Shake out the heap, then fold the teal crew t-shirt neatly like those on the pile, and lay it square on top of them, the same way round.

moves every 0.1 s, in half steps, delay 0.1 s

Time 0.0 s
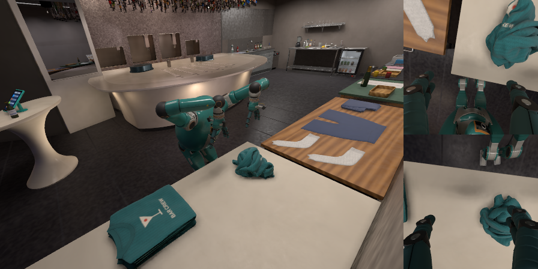C528 R516635480501600500566500575126t500425646i512574647m488574647e441586487 L577635537500600499433499426126t500575645i512426647m488426647e611589603

hold
B501498499
B504494497
B507488494
B510483490
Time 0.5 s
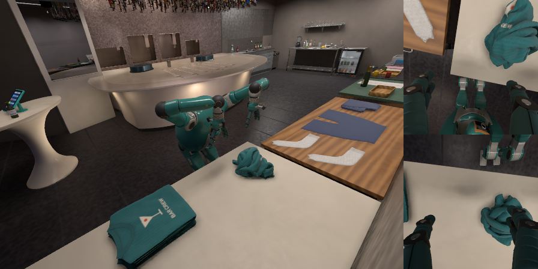C528 R514635478501600499567500574126t500425646i512574647m488574647e440586485 L576635534500600499433499426126t500575645i512426647m488426647e611589599

B514477487
B517473485
B519469484
B520467482
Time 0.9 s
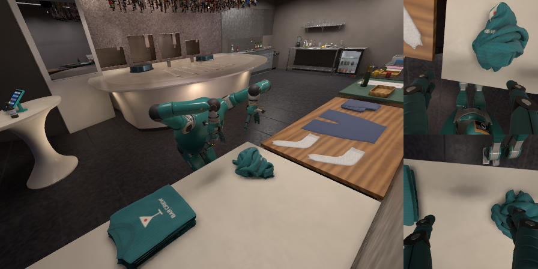C528 R506635463501600499570500571126t500425646i512574647m488574647e432586474 L570635517500600499429499429126t500575645i512426647m488426647e608589581

B520465481
B520464480
B521464481
B520466482
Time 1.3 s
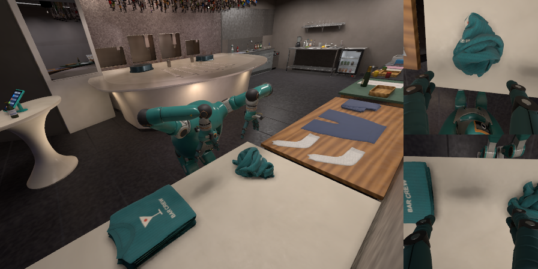C528 R493635445501600499574500567126t500425646i512574647m488574647e420586460 L561635494500600499425499434126t500575645i512426647m488426647e602589556

B519469483
B517472484
B514476487
B511481490
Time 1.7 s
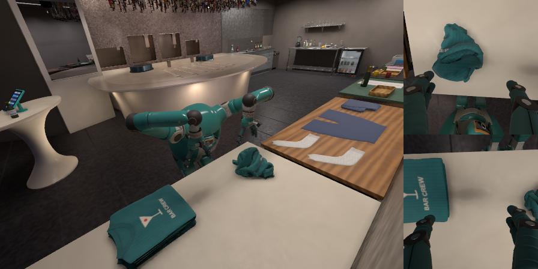C528 R483635430501600500577500563126t500425646i512574647m488574647e411586450 L553635477500600500422500437126t500575645i512426647m488426647e597589537

B508487492
B505493495
hold
hold
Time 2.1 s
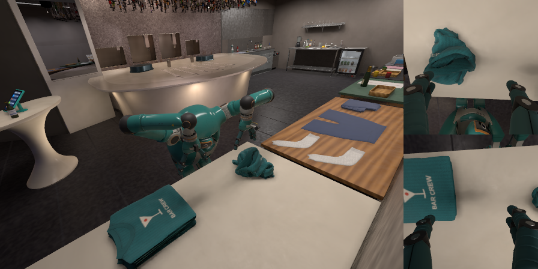C528 R480635426501600500578500562126t500425646i512574647m488574647e408586446 L550635471500600500421500438126t500575645i512426647m488426647e595589530

hold
hold
hold
hold
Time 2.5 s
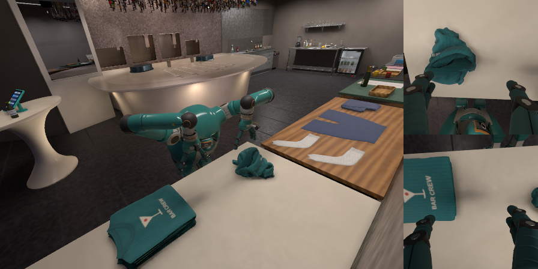C528 R480635426501600499578500562126t500425646i512574647m488574647e408586447 L550635472500600499421499438126t500575645i512426647m488426647e595589531

hold
L521510498498500499500t500497500i500503500m500503500
L542520494497500497500t500489500i500511500m500511500
L565530491495500496500t500488500i500512500m500512500
L577536490493500495500t500490500i500511500m500511500
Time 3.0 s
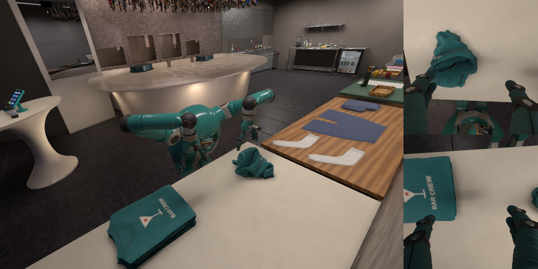C528 R480635426501600499578500562126t500425646i512574647m488574647e408586446 L556638471501600498421500438118t500568646i512434647m488434647e599592533

L584540489492500494500t500492500i500511500m500511500
L585540490492500492500t500494500i500511500m500511500
L585540490494498493500t500494500i500510500m500510500
L584540489494498493500t500494500i500504500m500504500
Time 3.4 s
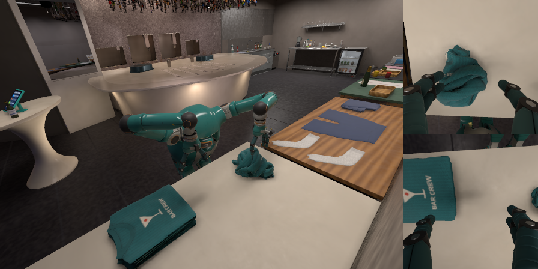C528 R480635426501600499578500562126t500425646i512574647m488574647e408586446 L575647468506600493421500438094t500558646i512447647m488447647e606598539

L584540489492500494500t500493500i500503500m500503500e521522527
L580538492492500494500t500501500i500502500m500502500e518518528
L564530493493500495500t500492501i500511500m500511500
L544522495495500496500t500497500i500501500m500501500
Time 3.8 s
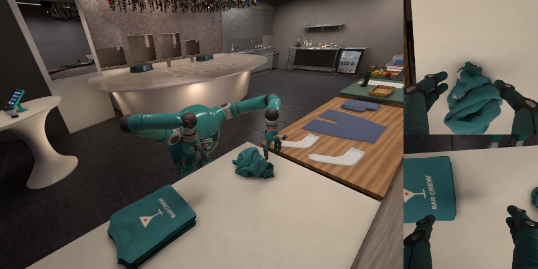C528 R480635427501600499578500562126t500425646i512574647m488574647e408586446 L592655466509599488422500438085t500553646i512451647m488451647e609603544

L521508496t500492500i500505500m500505500
L507502499t500500499i500496500m500496500
hold
hold
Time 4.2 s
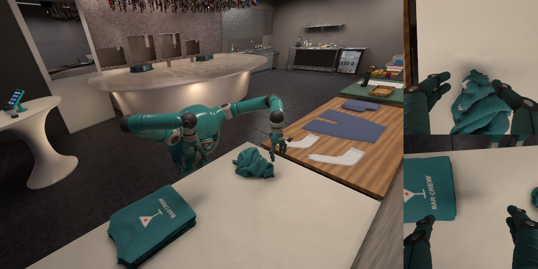C528 R480635426501600499578500562126t500425646i512574647m488574647e408586446 L597657465511598486422500438076t500548646i512454647m488454647e610604545

L491516496504500502500
L484534493507500503500
L478554490508500506500
L474566489509500508500
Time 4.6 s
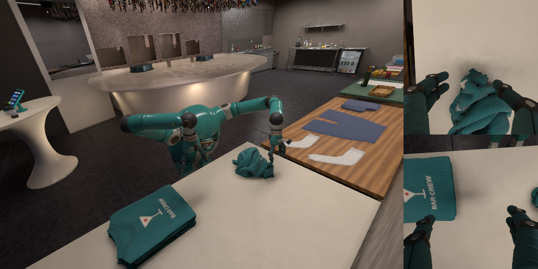C528 R480635426501600499578500562126t500425646i512574647m488574647e408586446 L594662464509599489422500438080t500549646i512452647m488452647e609607541

L480576491509500508500
L489578495508500506500
L494578499
L496576500e502526495
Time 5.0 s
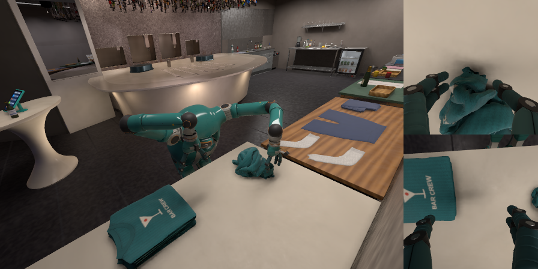C528 R480635426501600499578500562126t500425646i512574647m488574647e408586446 L590678462504600496422501438080t500549646i512452647m488452647e609615536

L497562501e502520496
L499540502
L500520500
L500506500
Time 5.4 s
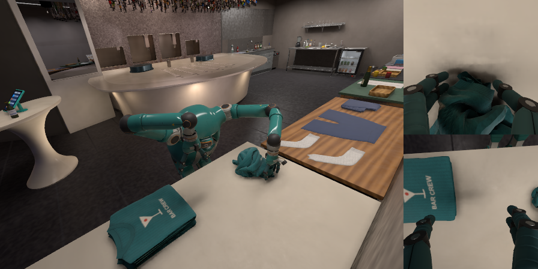C528 R480635426501600499578500562126t500425646i512574647m488574647e408586446 L590690463504600496422500438080t500549646i512452647m488452647e609618535

hold
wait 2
Lt500494500i500504500m500504500
hold
Li500504500m500504500
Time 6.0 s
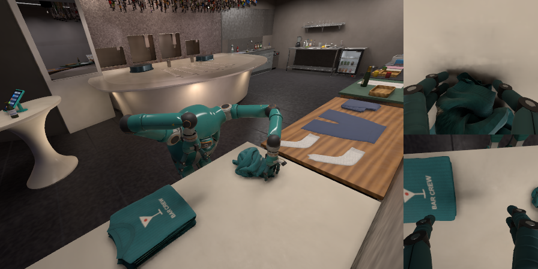C528 R480635426501600499578500562126t500425646i512574647m488574647e408586446 L590690463504600496422500438076t500546646i512454647m488454647e609618535

Li500505500m500504500
Lt500496500m500505500
Lt500496500i500505500
Lt500496500i500505500m500505500
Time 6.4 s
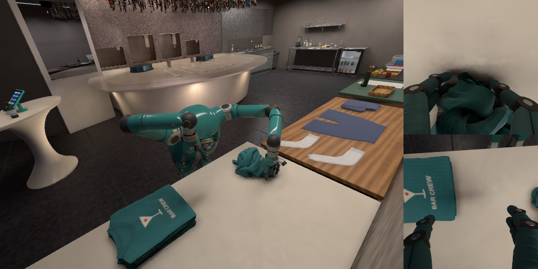C528 R480635426501600499578500562126t500425646i512574647m488574647e408586446 L590690463504600496422500438066t500542646i512459647m488459647e609618535

Lt500495500i500505500m500505500
Lt500495500i500505500m500505500
Lt500495500i500505500m500505500
Lt500495500i500505500m500505500
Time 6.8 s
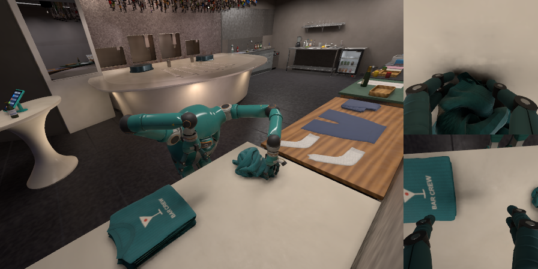C528 R480635426501600499578500562126t500425646i512574647m488574647e408586446 L590690463504600496422500438055t500536646i512464647m488464647e609618535

Lt500495500i500505500m500505500
Lt500495500i500506500m500506500
Lt500495500i500506500m500506500
Lt500494500i500506500m500506500
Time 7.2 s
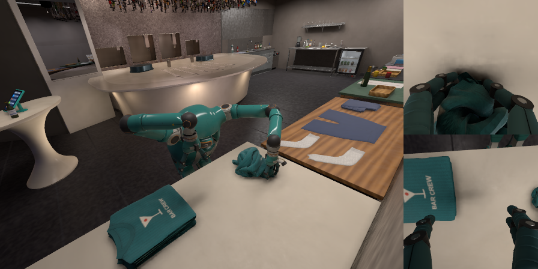C528 R480635426501600499578500562126t500425646i512574647m488574647e408586446 L590690463504600496422500438044t500531646i512470647m488470647e609618535

Lt500494500i500506500m500506500
Lt500494500i500506500m500506500
Lt500494500i500506500m500506500
Lt500494500i500506500m500506500
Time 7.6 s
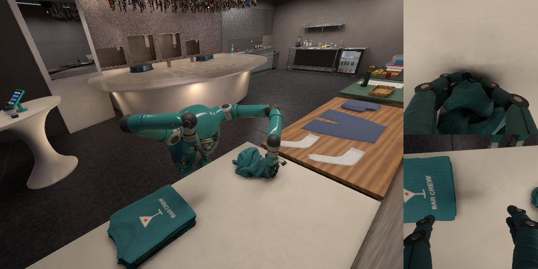C528 R480635426501600499578500562126t500425646i512574647m488574647e408586446 L590690463504600496422500438030t500524646i512477647m488476647e609618535

Lt500494500i500506500m500506500
Lt500494500i500506500m500507500
Lt500494499i500506499m500507499
Lt500494499i500506499m500507499
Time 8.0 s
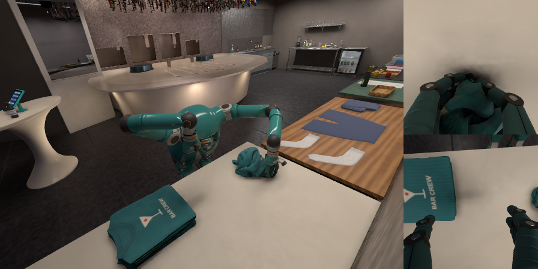C528 R480635426501600499578500562126t500425646i512574647m488574647e408586446 L590690463504600496422500438017t500517646i512484647m488483647e609618535

Lt500494500i500506500m500507500
Li500505500m500506500
Lt500495500i500505500m500506500
Lt500494499i500506499m500507499
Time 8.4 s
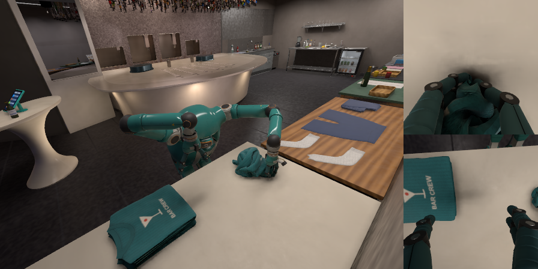C528 R480635426501600499578500562126t500425646i512574647m488574647e408586446 L590690463504600496422500438007t500512646i512489647m488488648e609618535

Lt500493499i500506499m500508499
Lt500498499i500507499m500508499
Lm500504498
Li500508499m500503498
Lt500495498i500503499m500505498
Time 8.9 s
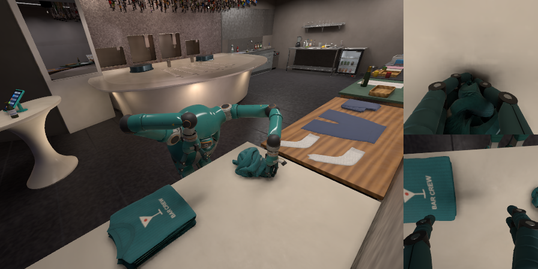C528 R480635426501600499578500562126t500425646i512574647m488574647e408586446 L590690463504600496422500438004t500513647i512493648m488491648e609618535

Lt500485494i500509495m500513495
Lt500475488i500517491m500521491
Lt500469482i500522487m500525487
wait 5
L500484500
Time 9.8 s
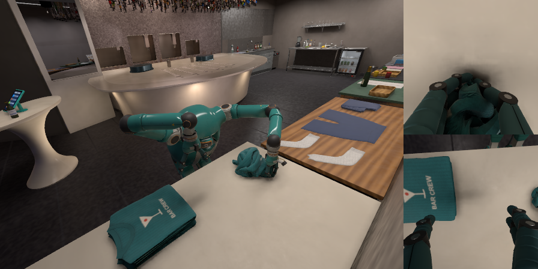C528 R480635426501600499578500562126t500425646i512574647m488574647e408586446 L590690463504600496422500438002t500512646i512494647m488493648e609618535

L497466501498500499500
L496448500496500498500
L496436500497500497500
L495428502497500497500
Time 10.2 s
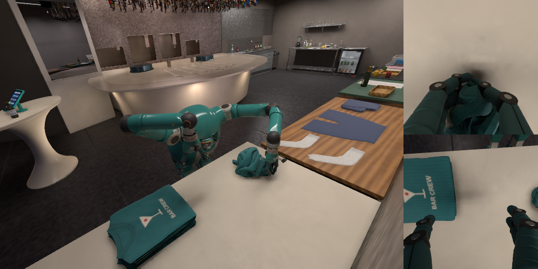C528 R480635426501600499578500562126t500425646i512574647m488574647e408586446 L589682463505600494422500438001t500512646i512494647m488493647e609613537

L493428501495500498500
L493430501493500495500
L490432502492500492500
L490430502492500494500
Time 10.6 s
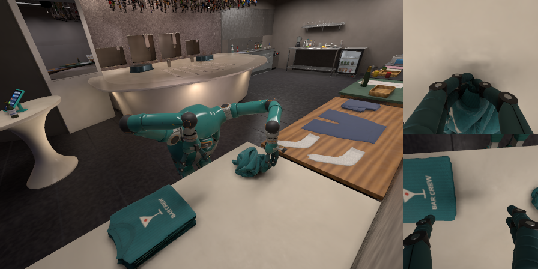C528 R480635426501600499578500562126t500425646i512574647m488574647e408586446 L588666463508599490421500438000t500511646i512495647m488493647e609606540

L490430502492498494500i500521489e492458514
L488430503491500492500e489458510
L485430504491500492500
L485432504492500494500
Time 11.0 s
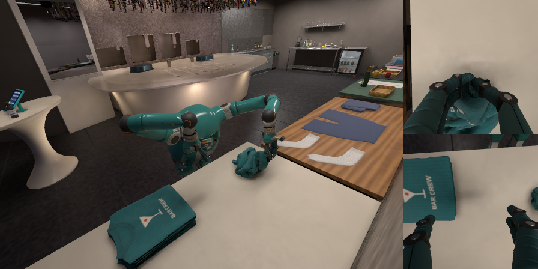C528 R480635426501600499578500562126t500425646i512574647m488574647e408586446 L586651464514598483422500438000t500511646i512495646m488493647e607598543

L485432504492500494500
L483432504491500492500
L483434504491500492500
L486448502493500495500
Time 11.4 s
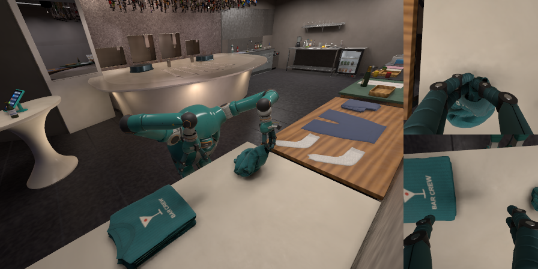C528 R480635426501600499578500562126t500425646i512574647m488574647e408586446 L582636465519595476422500438000t500511646i512495646m488493647e605592544

L490464502497500497500
L495482502498500499500
L497494501498500499500
L500500500
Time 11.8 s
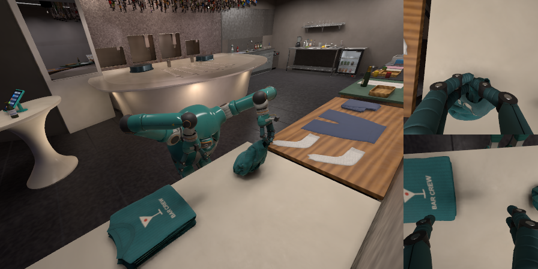C528 R480635426501600499578500562126t500425646i512574647m488574647e408586446 L580630465521594473422500438000t500511646i512495646m488493647e604590545

hold
hold
hold
L497478497495500496500
L492454494489500491500
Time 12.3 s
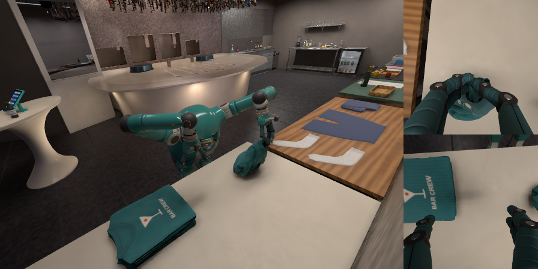C528 R480635426501600499578500562126t500425646i512574647m488574647e408586446 L580628465523593472422500438000t500511646i512496646m488493648e603590545

L488432493484500486500e483466508
L486420492479500484500e479462508
L485412489477500483500e477462507
L484410491478500481500
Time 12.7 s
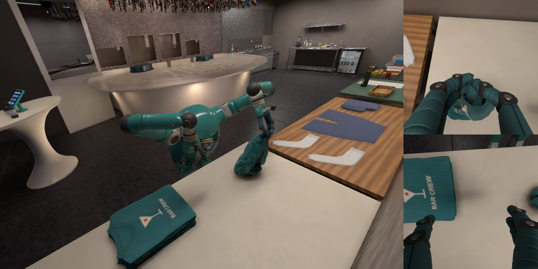C528 R480635426501600499578500562126t500425646i512574647m488574647e408586446 L578611462533585459422500438000t500511646i512496646m488493648e599582546

L484408491478500481500
L484410491478500481500
L486410492478500481500
L485412494476500481500
